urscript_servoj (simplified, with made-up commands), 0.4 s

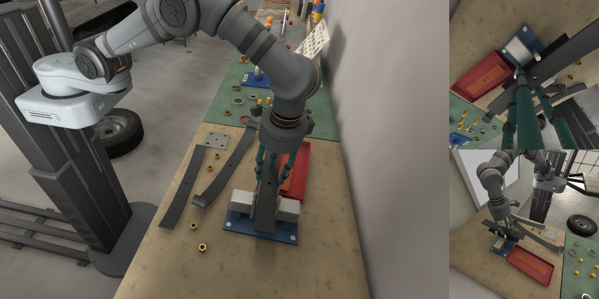R joints 8 4 54 68 -12 71 -35, 673 -80 179, -1 12 -99, -1 -99 -12, 53. Torso joints 887. Base. Camera 633 -539 669, -14 72 -68, 98 21 2
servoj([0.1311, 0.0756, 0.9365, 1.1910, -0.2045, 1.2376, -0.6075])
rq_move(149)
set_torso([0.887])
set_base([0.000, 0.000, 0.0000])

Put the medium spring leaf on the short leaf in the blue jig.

servoj([0.1252, 0.0795, 0.9422, 1.2112, -0.1979, 1.2018, -0.5940])
rq_move(158)
